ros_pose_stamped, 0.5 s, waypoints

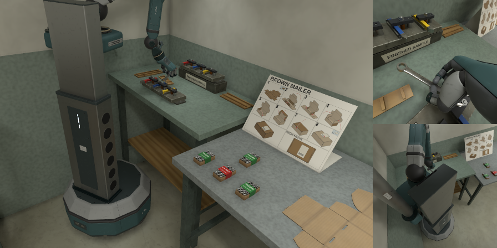R 319 -275 929, 39 24 -89, -1 -97 -26, 2, tips 18 34 106, 18 57 109, 7 45 63. Base. Camera -1118 -1054 1536, 79 36 -50, 43 -90 4
pose: {position: {x: 0.3188, y: -0.2754, z: 0.9289}, orientation: {x: -0.972, y: 0.031, z: -0.196, w: 0.128}}
gripper: {position: 0.0018}
thumb: {thumb_x: 0.0177, thumb_y: 0.0343, thumb_z: 0.1064}
index: {index_x: 0.0183, index_y: 0.0567, index_z: 0.1094}
middle: {middle_x: 0.0068, middle_y: 0.0455, middle_z: 0.0627}
base: {forward: 0.0000, left: 0.0000, turn_left: 0.000}

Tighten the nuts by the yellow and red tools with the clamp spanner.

pose: {position: {x: 0.3153, y: -0.2764, z: 0.9263}, orientation: {x: -0.972, y: 0.032, z: -0.195, w: 0.126}}
gripper: {position: 0.0000}
thumb: {thumb_x: 0.0197, thumb_y: 0.0432, thumb_z: 0.1005}
index: {index_x: 0.0194, index_y: 0.0493, index_z: 0.1060}
middle: {middle_x: 0.0068, middle_y: 0.0455, middle_z: 0.0626}
